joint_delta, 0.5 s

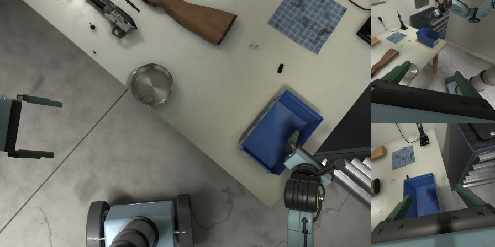R joints -25 48 40 120 31 -79 -138, 340 -614 232, 51 -47 -72, -70 -71 -3, 110. L joints 57 32 -39 101 104 -81 126, 433 45 379, -12 -83 -54, -94 27 -20, 110. Torso joints 475. Camera 320 -260 1134, 13 -1 -99, -8 -100 0

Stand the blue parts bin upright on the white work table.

done
